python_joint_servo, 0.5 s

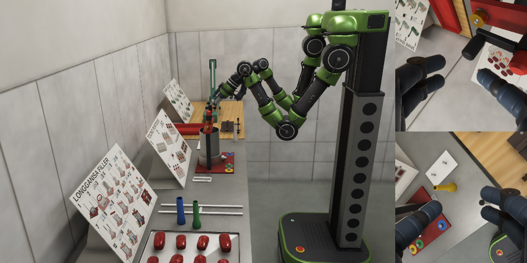R joints 5 5 143 35 -91 135, 516 -187 1077, 50 3 -87, -54 -77 -34, 39, tips 0 -28 145, 12 28 146, -12 28 147. L joints -9 24 127 -10 -112 -81, 613 85 1136, 56 -59 -58, 32 80 -51, 32, tips 0 25 146, 12 -24 147, -12 -24 147. Torso joints 607. Base. Camera 499 1653 1567, 12 -93 -36, -99 -11 -5
right.servo_j([0.091, 0.085, 2.492, 0.617, -1.582, 2.362])
right.gripper.move(0.039)
right.move_thumb(0.000, -0.028, 0.145)
right.move_index(0.012, 0.028, 0.146)
right.move_middle(-0.012, 0.028, 0.147)
left.servo_j([-0.156, 0.421, 2.213, -0.170, -1.950, -1.415])
left.gripper.move(0.032)
left.move_thumb(0.000, 0.025, 0.146)
left.move_index(0.012, -0.024, 0.147)
left.move_middle(-0.012, -0.024, 0.147)
torso.move(0.607)
base.move(0.000, 0.000, 0.000)

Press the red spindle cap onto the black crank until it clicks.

right.servo_j([0.092, 0.085, 2.493, 0.618, -1.583, 2.362])
right.gripper.move(0.040)
right.move_thumb(0.000, -0.029, 0.145)
right.move_middle(-0.012, 0.028, 0.146)
left.servo_j([-0.228, 0.651, 1.974, -0.275, -1.959, -2.132])
base.move(0.000, 0.000, -0.001)
